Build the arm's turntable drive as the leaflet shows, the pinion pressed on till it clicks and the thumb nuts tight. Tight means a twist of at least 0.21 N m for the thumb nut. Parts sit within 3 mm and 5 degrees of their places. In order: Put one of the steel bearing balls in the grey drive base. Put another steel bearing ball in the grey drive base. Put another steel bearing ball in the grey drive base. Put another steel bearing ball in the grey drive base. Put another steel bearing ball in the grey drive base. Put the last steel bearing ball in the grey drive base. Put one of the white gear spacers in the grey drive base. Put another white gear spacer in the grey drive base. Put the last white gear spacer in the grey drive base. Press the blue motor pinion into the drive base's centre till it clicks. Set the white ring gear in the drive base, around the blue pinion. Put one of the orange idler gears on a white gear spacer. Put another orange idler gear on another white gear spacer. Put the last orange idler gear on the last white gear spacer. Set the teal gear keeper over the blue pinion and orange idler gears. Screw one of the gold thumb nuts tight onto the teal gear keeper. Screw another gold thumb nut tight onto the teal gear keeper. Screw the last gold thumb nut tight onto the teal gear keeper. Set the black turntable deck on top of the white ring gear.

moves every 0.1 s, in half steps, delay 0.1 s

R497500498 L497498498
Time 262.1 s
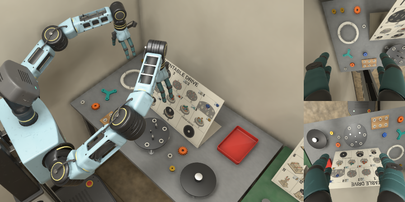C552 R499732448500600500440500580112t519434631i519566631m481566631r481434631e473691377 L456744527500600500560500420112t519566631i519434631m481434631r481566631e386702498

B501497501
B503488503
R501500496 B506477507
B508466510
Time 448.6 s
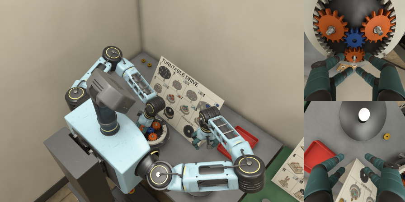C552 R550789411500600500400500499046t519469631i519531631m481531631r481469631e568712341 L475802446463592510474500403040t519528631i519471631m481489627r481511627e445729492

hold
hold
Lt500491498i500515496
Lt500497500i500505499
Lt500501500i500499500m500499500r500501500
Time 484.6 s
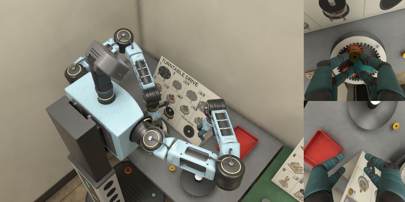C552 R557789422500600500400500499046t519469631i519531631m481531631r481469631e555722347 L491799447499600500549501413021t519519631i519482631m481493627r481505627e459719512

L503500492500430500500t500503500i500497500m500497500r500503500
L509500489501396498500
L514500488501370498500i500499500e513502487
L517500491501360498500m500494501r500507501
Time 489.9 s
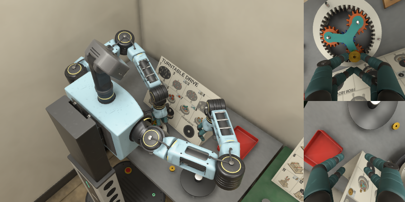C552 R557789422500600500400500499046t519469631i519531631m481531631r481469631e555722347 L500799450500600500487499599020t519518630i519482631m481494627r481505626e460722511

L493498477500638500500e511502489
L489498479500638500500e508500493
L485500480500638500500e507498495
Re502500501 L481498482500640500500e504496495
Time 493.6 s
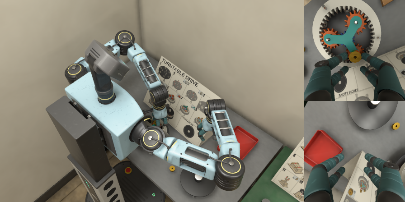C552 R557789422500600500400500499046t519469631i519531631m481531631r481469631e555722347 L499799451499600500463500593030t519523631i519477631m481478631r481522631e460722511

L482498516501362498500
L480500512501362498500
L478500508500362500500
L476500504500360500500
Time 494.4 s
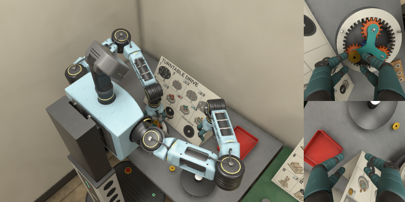C552 R557789422500600500400500499046t519469631i519531631m481531631r481469631e555722347 L493799453500600500414500449029t519523631i519477631m481478631r481522631e455723516

L484498485500362500500
L486498482500368500500
L491498485500406500500
L493500492500450500500
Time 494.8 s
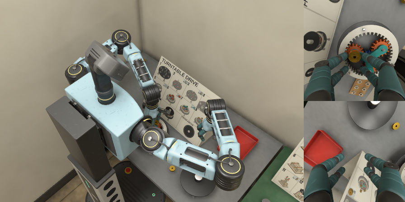C552 R557789422500600500400500499046t519469631i519531631m481531631r481469631e555722347 L491799451500600500466500406029t519523631i519477631m481478631r481522631e455724516

hold
hold
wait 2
L498498499501502498500t500496500i500505500m500504500r500495500
L497498500501504498500
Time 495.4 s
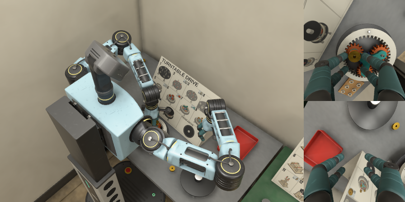C552 R557789422500600500400500499046t519469631i519531631m481531631r481469631e555722347 L490799450499600500479500402029t519523631i519478631m481478631r481522631e456725516

L497498500500508500500t500496500i500505500m500504500r500495500
L499500502500510500500t500500501i500501499r500499500
L499500502498520499500t500493497i500513495m500510496r500489496e498490503
L499500504498534499500t500485494i500525489m500521491r500478490
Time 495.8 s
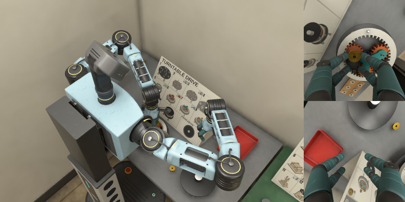C552 R557789422500600500400500499046t519469631i519531631m481531631r481469631e555722347 L491799451500600500474500403024t519520631i519480631m481483631r481517631e456725516

L503500510500568500500t500479490i500532483m500527485r500472484
L507498513500602500500m500520489r500480489
L512498514500626500500t500480491i500533483m500517490r500483490
L515498514500636500500t500480492m500517491
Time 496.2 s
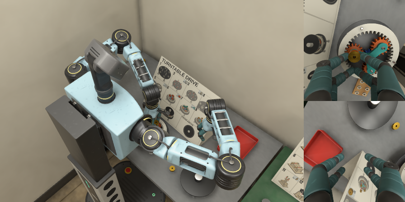C552 R557789422500600500400500499046t519469631i519531631m481531631r481469631e555721347 L491799452500600500444500417020t519518630i519482631m481494626r481505626e455724516

L518498509500638500500
L519498505500640500500e508490493
L520498500498640499500e510490490
L519498495498640499500
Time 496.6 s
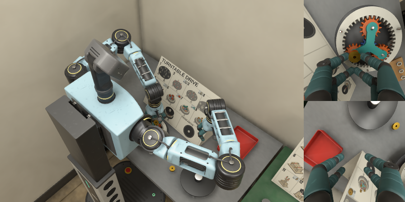C552 R557789422500600500400500499046t519469631i519531631m481531631r481469631e555721347 L494799454499600500402499482020t519518630i519482631m481494626r481505626e456723516

L517498491498640499500
L517498488500640500500
L514498483500638500500
L510498480500638500500e518496484
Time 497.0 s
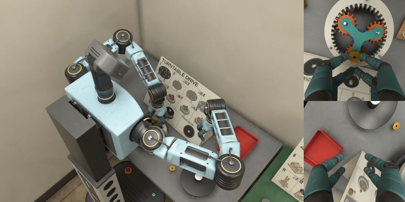C552 R557789422500600500400500499046t519469631i519531631m481531631r481469631e555722347 L498799453499600500420499560020t519518630i519482631m481494626r481505626e458722514

L506498479498638499500e516492482
L502498478498640499500t500479491i500531484
L497498478498640499500
L493498477500640500500
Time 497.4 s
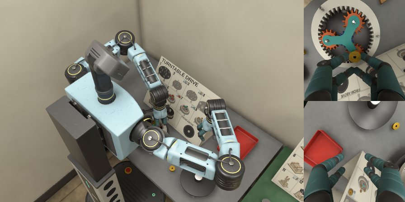C552 R557789422500600500400500499046t519469631i519531631m481531631r481469631e555723347 L500799449499600500499500600020t519519630i519483631m481494626r481505626e461722510

L489498479500638500500e510498490
L485498480500638500500e508494493
L480498484500638500500e505490494
L477498487500640500500
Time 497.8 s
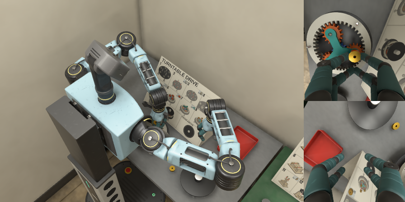C552 R557789422500600500400500499046t519469631i519531631m481531631r481469631e555722347 L498799446500600500565500576020t519518630i519483631m481494626r481505626e462722509

L476498491500640500500
L475498496500640500500
L476498501500638500500e493492505
L476498504500638500500e492490507
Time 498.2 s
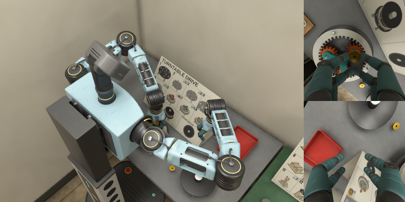C552 R557789422500600500400500499046t519469631i519531631m481531631r481469631e555722347 L495799445500600500600500504020t519518630i519483631m481494626r481505626e462721509

L478498508500638500500e489490511
L481498511500632500500e486492515
L487498510500594500500
L491498505500550500500
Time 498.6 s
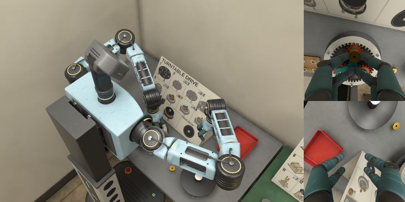C552 R557789422500600500400500499046t519469631i519531631m481531631r481469631e555722347 L492800446500600500572500431020t519518630i519482631m481494626r481505626e460720511

hold
hold
hold
hold
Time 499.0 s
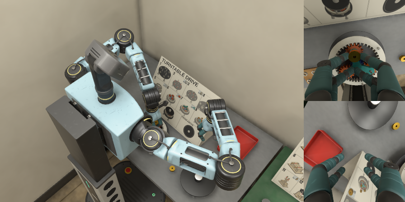C552 R557789422500600500400500499046t519469631i519531631m481531631r481469631e555722347 L491800447500600500556500417020t519518630i519482631m481494626r481505626e459719512

L498498499500496500500t500489496i500517493m500509495r500491495
L498498499500492500500t500499500i500499500m500501500r500501500
L500498497500482500500t500502500i500498500m500498500r500502500
L501500496501466498500t500504500i500497500m500496500r500503500
L506500492501430498500r500502500
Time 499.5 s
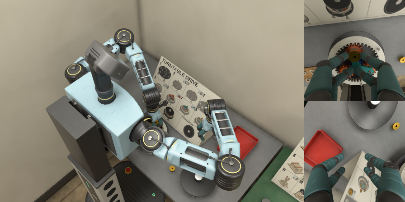C552 R557789422500600500400500499046t519469631i519531631m481531631r481469631e555722347 L491799446500600500561500421025t519520631i519480631m481493627r481507627e460720511

L510500490500396500500
L515498491500374500500t500499500i500499500m500492502r500508502e511506489
L516498492500364500500t500499500m500490503r500510503e510500490
L518498496501362498500m500491503r500510503
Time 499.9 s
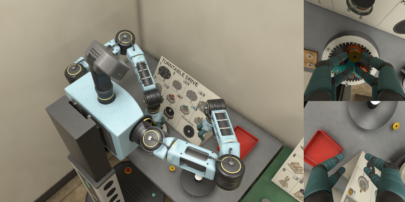C552 R557789422500600500400500499046t519469631i519531631m481531631r481469631e555722347 L493799445500600500595500468028t519522631i519478631m481487628r481512628e461721510

L520500500501360498500
L519500505501360498500m500497501
L517500508498360499500
L513500513498362499500e495504506
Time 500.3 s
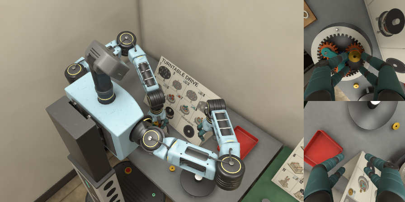C552 R557789422500600500400500499046t519469631i519531631m481531631r481469631e555722347 L497799445500600501588500548028t519522631i519478631m481480630r481520630e462722509

L510500516500362500500e494500508
L507498521500360500500e493496505
L504498521500360500500
L498498522500360500500
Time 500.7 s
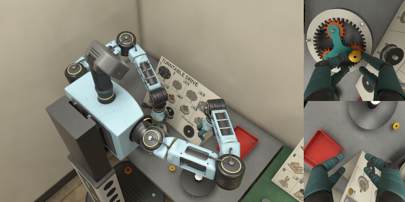C552 R557789422500600500400500499046t519469631i519531631m481531631r481469631e555722347 L499800448500600500525500597028t519522631i519478631m481480630r481520630e461722510

L494498521500362500500
L490500520500362500500
L486500517500360500500e485498513
Re502496501 L483500515500360500500
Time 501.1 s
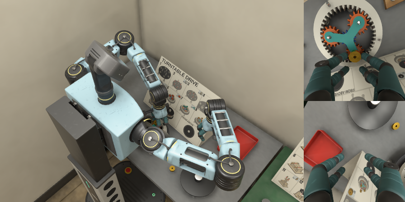C552 R557789422500600500400500499046t519469631i519531631m481531631r481469631e555722347 L499799451500600500456500590028t519522631i519478631m481480630r481520630e459723512

L480500512500360500500e485498513
Re502494501 L478498508500360500500
L476500504500360500500
L476498501500360500500r500501501
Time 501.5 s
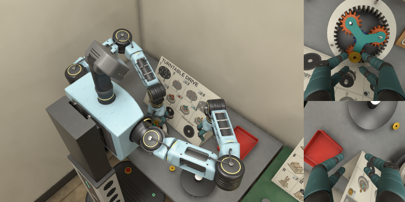C552 R557789422500600500400500499046t519469631i519531631m481531631r481469631e555723347 L496800453500600500404500528028t519522631i519478631m481480630r481520630e457722515

L477500497500362500500t500501501m500499501r500502501
L478498493500362500500m500498501
L480500487500360500500
L482500484500360500500r500501500e503506500
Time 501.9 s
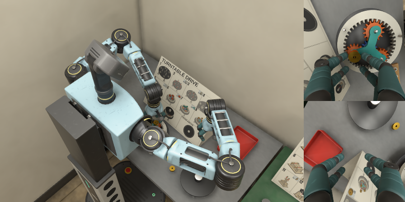C552 R557789422500600500400500499046t519469631i519531631m481531631r481469631e555722347 L493799453500600500414500450029t519523631i519478631m481479631r481521631e455723516

L486500482500368500500e508506493
L490498487500406500500
L493500492500450500500
hold
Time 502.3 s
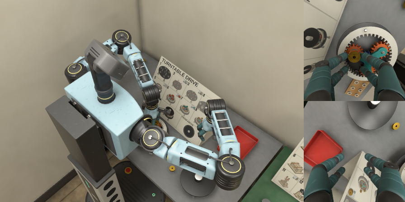C552 R557789422500600500400500499046t519469631i519531631m481531631r481469631e555722347 L491800451500600500471500404029t519523632i519478631m481478631r481522631e456724516

hold
hold
hold
L499500502500502500500t500494499i500505500m500505500r500496500
L499500502500506500500
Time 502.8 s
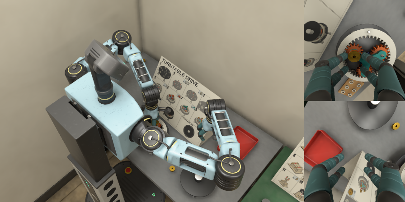C552 R557789422500600500400500499046t519469631i519531631m481531631r481469631e555722347 L491799450500600500478500402027t519522631i519479631m481479631r481521631e456725516

L499498502500508500500t500494500i500505500m500505500r500496500
L497498500500510500500t500499500i500502500m500501500r500499500
L498500503500518500500t500492497i500514495m500511496r500489496
L499500504500534500500t500484493i500526488m500522490r500478490
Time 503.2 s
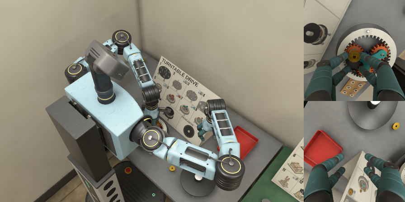C552 R557789422500600500400500499046t519469631i519531631m481531631r481469631e555722347 L491799451500600500472500404023t519519631i519480632m481485630r481516630e456725516

L503500510500568500500t500479490i500533483m500528485r500472485
L507498513500602500500m500519488r500480489
L512498514500626500500t500479491m500517490r500483491e498486503
L515498514498636499500m500516491r500484492
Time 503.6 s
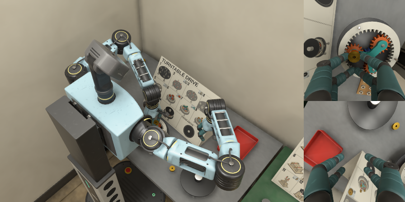C552 R557789422500600500400500499046t519469631i519531631m481531631r481469631e555722347 L491800452499600500437499423020t519517630i519481631m481495626r481506626e455724516

L518498509498640499500t500480492
L521498506498640499500
L520498500500640500500t500481492i500530485m500515492r500486492
L521498496501640498500i500528487m500514493r500487493
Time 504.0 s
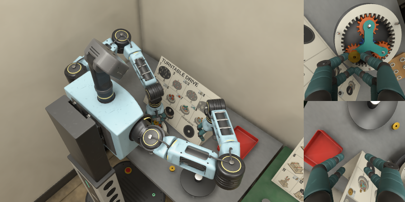C552 R557789422500600500400500499046t519469631i519531631m481531631r481469631e555721347 L495800454499600500400499493020t519518631i519482631m481495627r481505627e455723516

L520498490501638498500t499482493i500527488m500512494r500488494e515494487
L518498486498638499500t499483493i500526488r500489494e517492485
L514498483500638500500m500511494
L510498480500640500500t500483494i500525489r500490495
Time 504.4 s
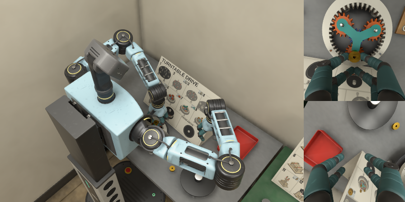C552 R557789422500600500400500499046t519469631i519531631m481531631r481469631e555721347 L498800452499600500434499575020t518518631i519482631m481495627r481506627e458722513

L507498478500640500500i500524489m500510495
L503498477500640500500t500484494
L499498476498640499500i500523490r500491495
L493498477498638499500t500484494m500509495r500491496e511496486
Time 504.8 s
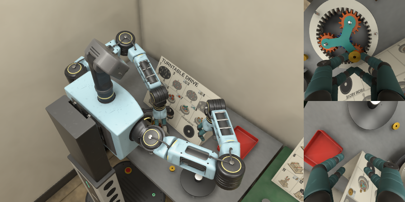C552 R557789422500600500400500499046t519469631i519531631m481531631r481469631e555721347 L500800449500600501510499600020t518518631i519482631m481495627r481506627e461723510

Re502506501 L489498479500638500500e507492491
L485498480500638500500e509492489
L481498482500640500500
L478500486500640500500i500522491m500508496r500492496
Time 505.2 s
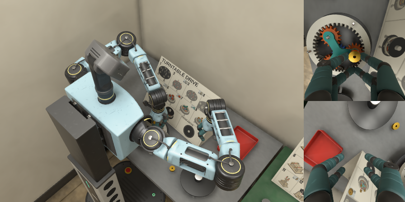C552 R557789422500600500400500499046t519469631i519531631m481531631r481469631e555722347 L498800446500600500572500569020t518518631i519482631m481495627r481506627e462722509

L476498491500640500500t500485495
L475498496500638500500
L474498500500638500500e493490505
L476500504500640500500
